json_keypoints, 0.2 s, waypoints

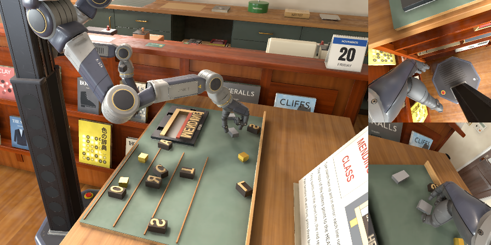R 625 -74 41, 3 1 -100, 91 41 3, 25, tips 15 19 124, 15 74 125, 6 43 74, -10 40 66, -22 39 59. L 164 126 -9, -52 -22 -82, -84 -3 54, 96, tips 15 12 123, 21 -106 124, 4 -106 125, -13 -107 122, -28 -104 102. Base. Camera 492 -1079 645, -4 86 -51, 100 6 3
{"right": {"points": [622.1, -75.4, 161.1, 604.5, -83.7, 40.6, 645.7, -65.0, 41.8], "thumb": [14.8, 18.6, 124.0], "index": [15.2, 74.4, 125.4], "middle": [6.4, 43.3, 74.4], "ring": [-9.8, 39.9, 66.1], "little": [-21.5, 39.1, 59.4]}, "left": {"points": [226.3, 152.9, 89.5, 115.0, 124.2, 22.0, 212.5, 128.3, -40.7], "thumb": [15.1, 12.0, 123.1], "index": [21.1, -105.7, 124.2], "middle": [4.0, -106.2, 125.3], "ring": [-12.5, -106.9, 121.5], "little": [-28.1, -104.4, 102.2]}, "base": [0.0, 0.0, 0.000]}

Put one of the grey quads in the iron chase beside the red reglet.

{"right": {"points": [622.0, -75.7, 152.5, 606.5, -83.1, 32.0, 643.8, -66.0, 33.1], "thumb": [14.7, 21.0, 124.0], "index": [15.2, 71.9, 125.4], "middle": [6.4, 43.3, 74.5], "ring": [-9.8, 40.0, 65.9], "little": [-21.3, 39.1, 59.4]}, "base": [0.1, 0.0, 0.000]}
